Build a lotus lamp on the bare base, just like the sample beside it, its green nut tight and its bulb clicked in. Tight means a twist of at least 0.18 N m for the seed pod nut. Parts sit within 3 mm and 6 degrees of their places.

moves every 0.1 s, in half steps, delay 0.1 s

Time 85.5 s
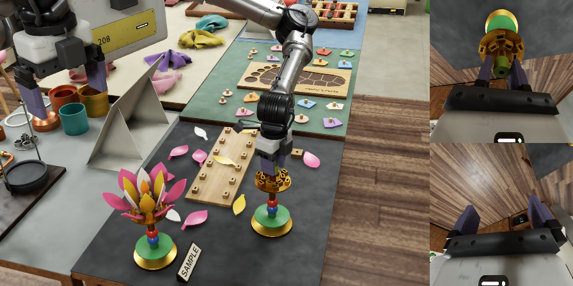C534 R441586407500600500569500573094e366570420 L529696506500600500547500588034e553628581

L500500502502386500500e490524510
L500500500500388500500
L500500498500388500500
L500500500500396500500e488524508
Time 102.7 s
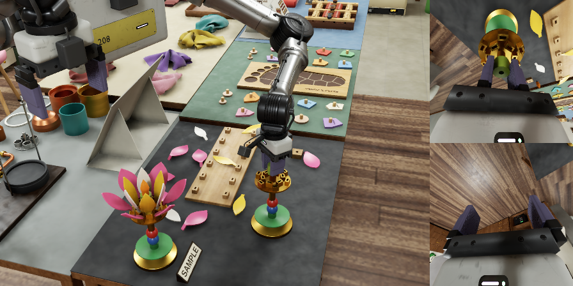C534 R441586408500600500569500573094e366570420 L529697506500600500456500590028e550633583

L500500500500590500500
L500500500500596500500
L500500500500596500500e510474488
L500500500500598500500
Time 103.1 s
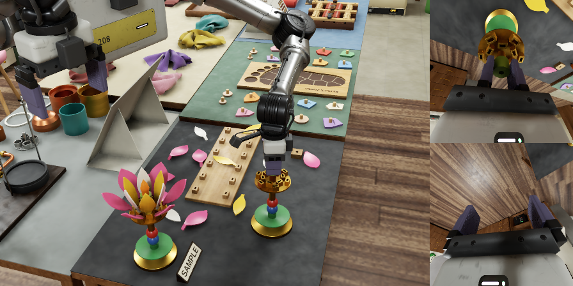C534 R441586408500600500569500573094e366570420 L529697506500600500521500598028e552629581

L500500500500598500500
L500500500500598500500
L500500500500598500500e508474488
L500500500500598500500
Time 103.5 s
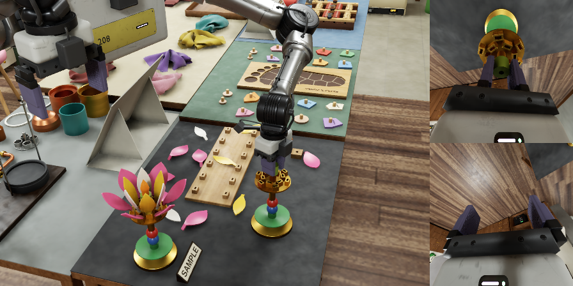C534 R441586408500600500569500573094e366570420 L529697506500600500582500558028e554624579

L500500500500598500500
L500500500500598500500
L500500500500596500500
L500500500500598500500e506476486
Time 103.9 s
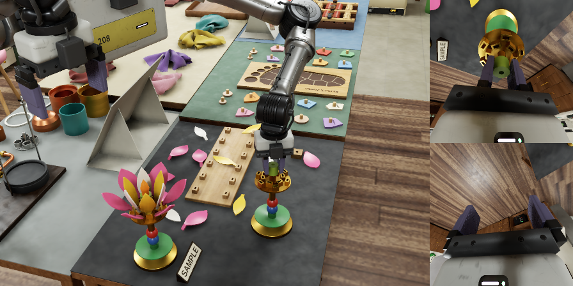C534 R441586408500600500569500573094e366570420 L529697506500600500599500488028e555620577

L500500500500598500500
L500500500500598500500
L500500500500572500500
L500500500500532500500
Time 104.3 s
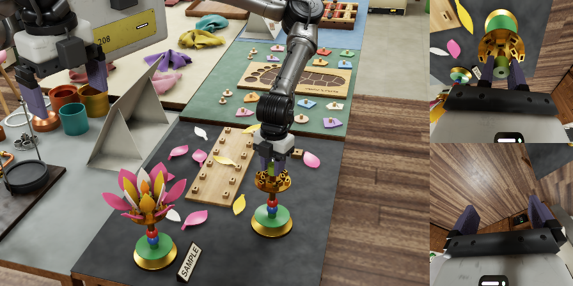C534 R441586408500600500569500573094e366570420 L529697506500600500567500426028e556616575

hold
hold
L500500500500522500500
L500500500500542500500
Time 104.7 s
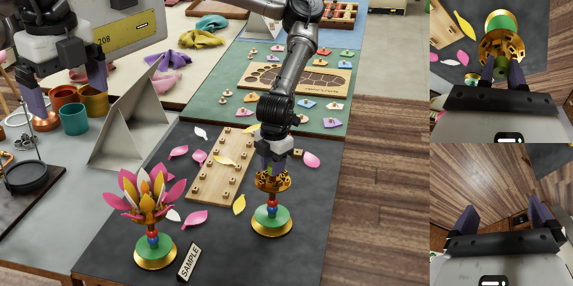C534 R441586408500600500569500573094e366570420 L529697506500600500560500420028e556615574

L500500500500550500500e502484492
L500500500500550500500
L500500500500550500500
L500500500500550500500
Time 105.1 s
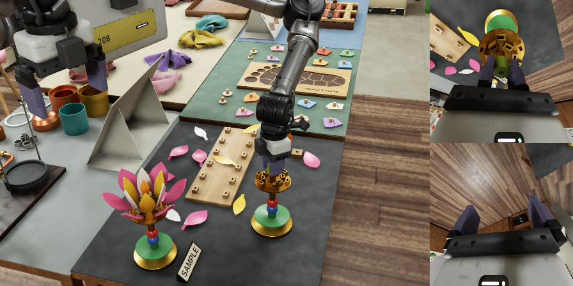C534 R441586408500600500569500573094e366570420 L529697506500600500528500404028e556613573

L500500500500550500500
L500500500500552500500
L500500500500552500500
L500500500500548500500
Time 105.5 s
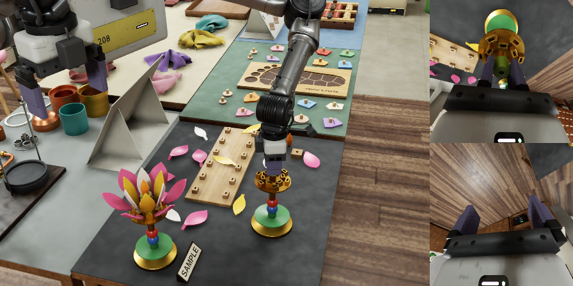C534 R441586408500600500569500573094e366570420 L529697506500600500491500400028e557611572

L500500500500538500500
L502500500500526500500
L500500500500518500500
L500500500500518500500e500490492
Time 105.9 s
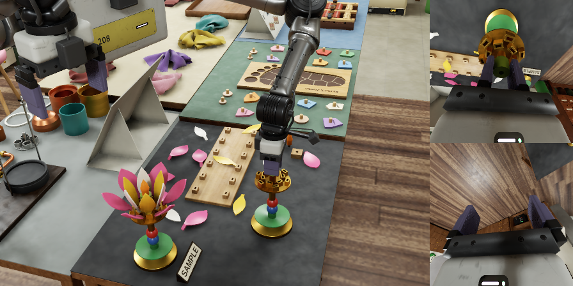C534 R441586408500600500569500573094e366570420 L530697506500600500467500406028e557610571

L500500500500518500500
L500500500500518500500
L500500500500530500500
L500500500500544500500
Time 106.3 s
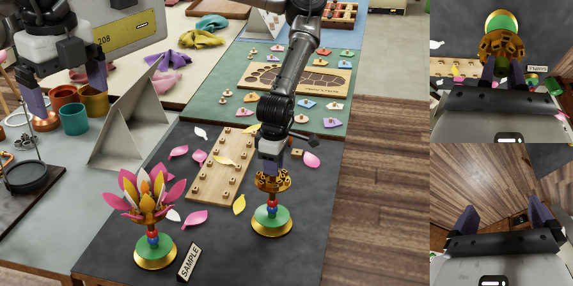C534 R441586408500600500569500573094e366570420 L530697506500600500453500412027e557608570

L500500500500548500500
L500500500500550500500
L500500500500552500500
L500500500500482500500
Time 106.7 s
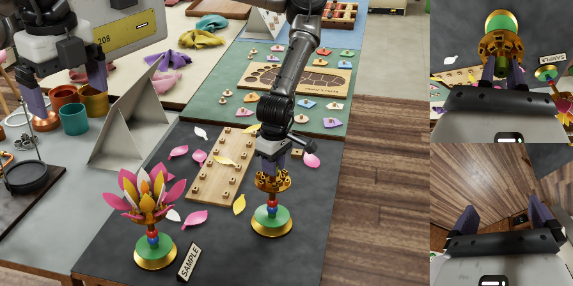C534 R441586408500600500569500573094e366570420 L530697506500600500426500432027e557607569

hold
L500500502
hold
hold
R500500502 L500500502500514500500
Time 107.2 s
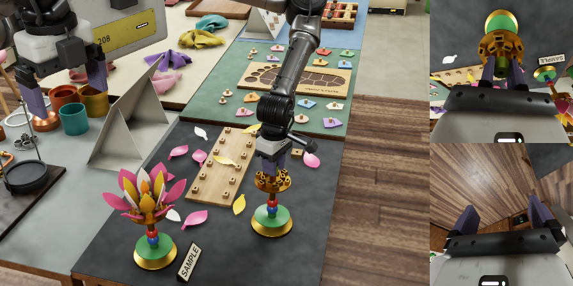C534 R441586408500600500569500573094e366570420 L530697506500600500434500425026e557608570

L500500502500530500500
L500500502500540500500
L500500502500542500500
L500500500500528500500e500488492
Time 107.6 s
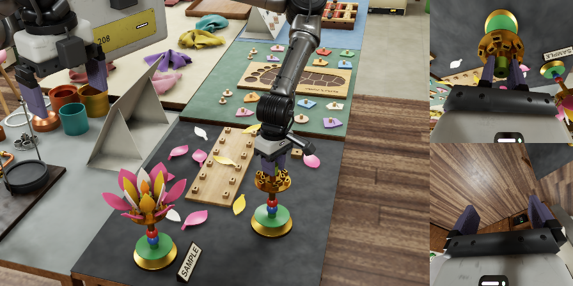C534 R441586408500600500569500573094e366570420 L529697506500600500421500439028e557607569

hold
hold
L502500500500504500538
hold
hold
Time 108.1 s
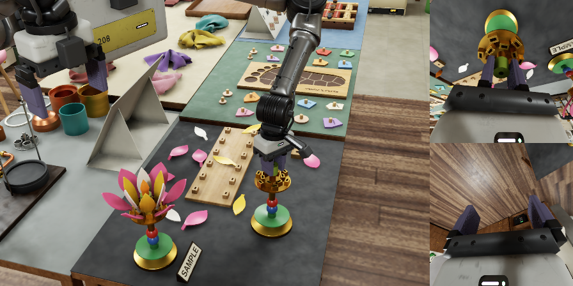C534 R441586408500600500569500573094e366570420 L529697506500600500416500445028e557606568

hold
hold
hold
hold
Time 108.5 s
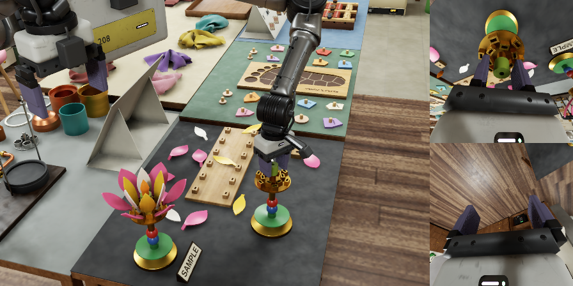C534 R441586408500600500569500573094e366570420 L530697506500600500416500446052e557606568

hold
hold
hold
L498476500
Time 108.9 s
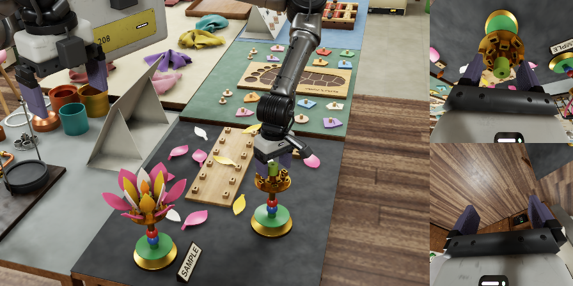C534 R441586408500600500569500573094e366570420 L530697506500600500416500446066e557606568

L496452502
L486448507500498500500
L465460515502496504500
L435478524504490508500
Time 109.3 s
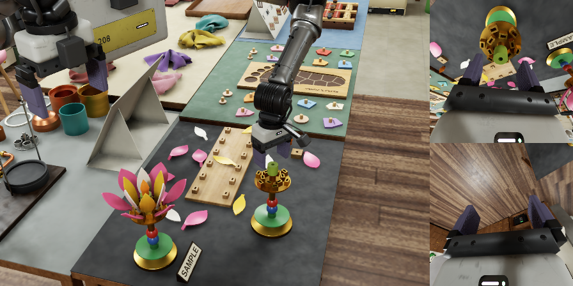C534 R441586408500600500569500573094e366570420 L526687507499600501416499445066e558601571

L413496535506486512500
L396512542507482514500
L390522544509480514500e489536484
L390534544509480516500e483546479
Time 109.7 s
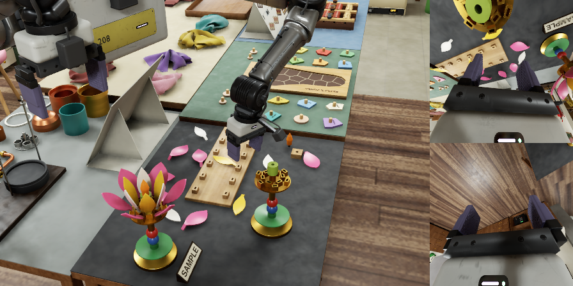C534 R441586408500600500569500573094e366570420 L505688516489599505424495435066e557606569

L392542542509480516500
L396548542511480516500
L400552540511480514500
L403558539511480514500
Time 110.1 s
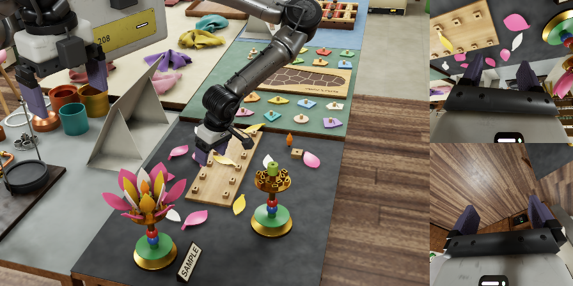C534 R441586408500600500569500573094e366570420 L482699525476597510436492423066e552621566

L403562539511482514500
L407566539513482514500
L411570537513480514500
L415574535514480512500
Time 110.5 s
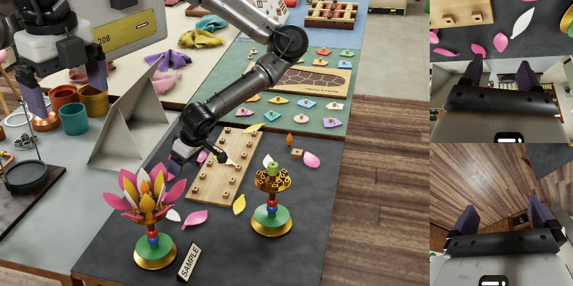C534 R441586408500600500569500573094e366570420 L461713533464592515449494414066e542639565

L419576533514482512500
L429576529514484510500
L441572524512488508500
L461560517506492506500
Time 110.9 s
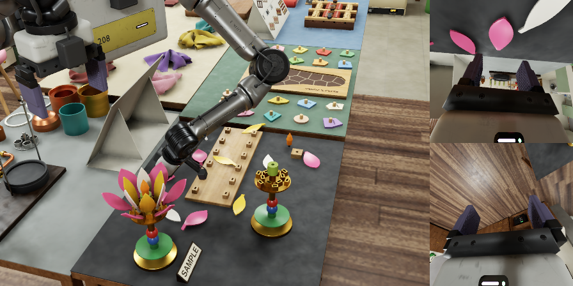C534 R441586408500600500569500573094e366570420 L445730539455587520460500409066e529654567

L478546509502496504500
L492526504
hold
hold
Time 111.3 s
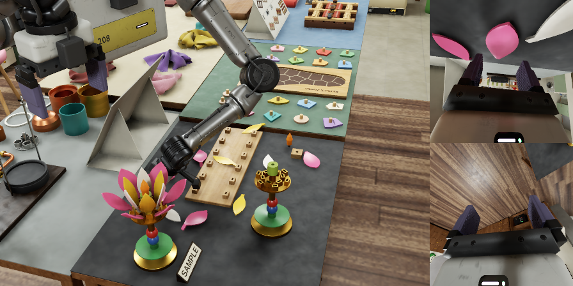C534 R441586408500600500569500573094e366570420 L442736540453586520461500408066e525657568

hold
L504514506
L506528508
L506532508502502500500
L502528502
